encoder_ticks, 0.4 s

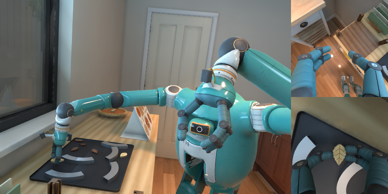R joints 78 57 -59 56 -103 81 -55, 626 -393 25, 12 -6 -99, -33 -94 2, 27, tips 0 -23 128, 12 20 130, -12 20 130. L joints 98 66 -44 96 -105 99 -41, 577 242 346, 54 2 -84, 1 -100 -1, 44, tips 0 31 146, 12 -30 146, -12 -30 146. Torso joints 465. Base. Camera 954 456 496, -70 -70 -17, -72 69 10
2932,2692,1371,2689,880,2967,1420,27,0,-23,128,12,20,130,-12,20,130,3158,2799,1547,3143,858,3180,1578,44,0,31,146,12,-30,146,-12,-30,146,465,0,0,2048

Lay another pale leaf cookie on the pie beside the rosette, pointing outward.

2982,2771,1390,2819,876,3018,1488,11,0,-21,128,12,16,129,-12,17,130,3157,2799,1547,3143,858,3179,1577,44,0,31,146,12,-30,147,-12,-30,147,465,0,0,2048
